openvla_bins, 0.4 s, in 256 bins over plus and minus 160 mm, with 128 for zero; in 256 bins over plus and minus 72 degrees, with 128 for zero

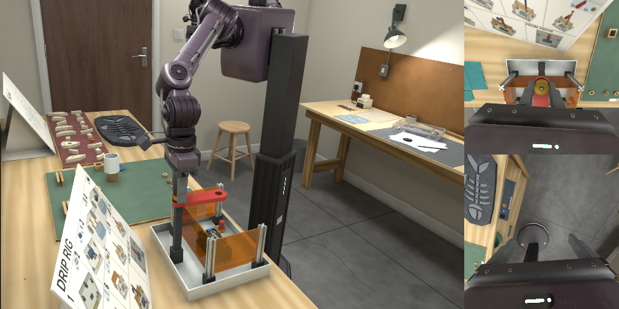R -182 -533 1896, -8 92 39, 58 -28 77, 110. L -128 97 896, -9 92 39, -42 -39 82, 29. Base. Camera 655, 8 -92 -39

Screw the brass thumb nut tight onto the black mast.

128 128 128 128 128 128 255 128 128 128 126 151 137 1 128 128 128
